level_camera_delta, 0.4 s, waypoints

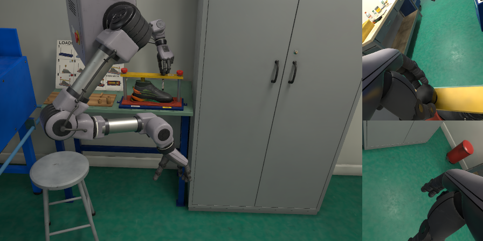R -11 808 944, -22 96 -20, 84 29 47, 96, tips 15 -12 123, 26 105 124, 5 106 125, -16 106 122, -40 102 103. L -72 699 1710, -1 100 1, -50 -1 87, 34, tips 16 -22 124, 23 -70 125, 5 -71 125, -12 -43 55, -28 -40 51. Base. Camera 1691, 2 51 86, 100 -4 0

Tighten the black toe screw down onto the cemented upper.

R499500500t500500500i500500500 L500500499500404499512t499506500i500493501m500494500r500502508l501502506 B500500500
